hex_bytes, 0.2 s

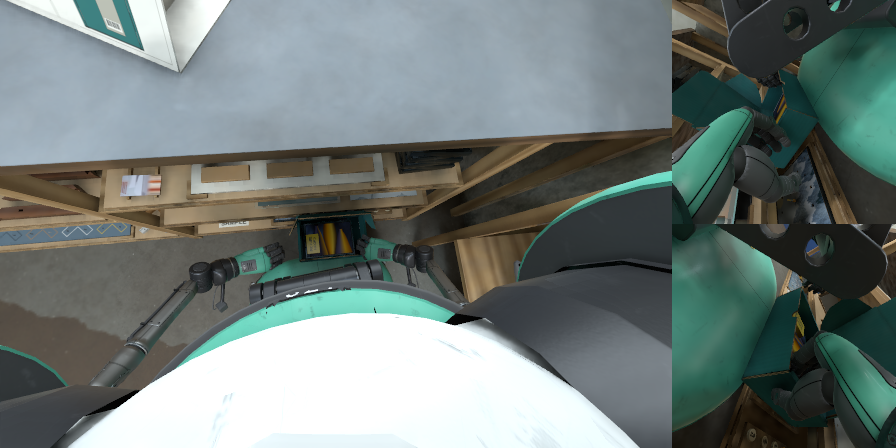R 156 805 72, -21 90 37, -98 -19 -10, 4, tips 14 33 124, 17 52 125, 4 54 125, -12 56 121, -28 56 109. L -166 772 39, 22 89 40, -97 25 -1, 36, tips 15 -21 124, 21 -72 125, 4 -73 125, -12 -73 122, -27 -75 109. Base. Head -12 62. Camera 1112, 6 98 19, 100 -6 0

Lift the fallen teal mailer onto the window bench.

80C84880F81F7F683DFFF8008008008008008008008008008008008008008008008008008008008008009F7800800800800800800800800800800800800800800800800800800800800
